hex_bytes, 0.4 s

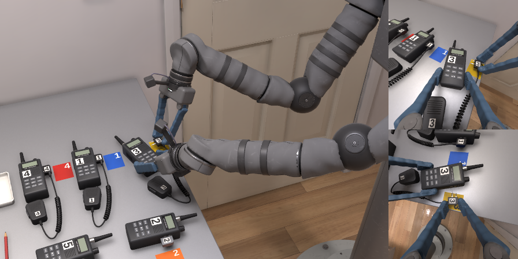R -85 990 1100, -29 89 -35, -64 9 76, 26. L -113 991 1001, -53 64 56, 75 5 66, 57. Camera 1019, 0 66 75, 100 0 0

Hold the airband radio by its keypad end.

84A81C815858805802E00800800801800800800A30
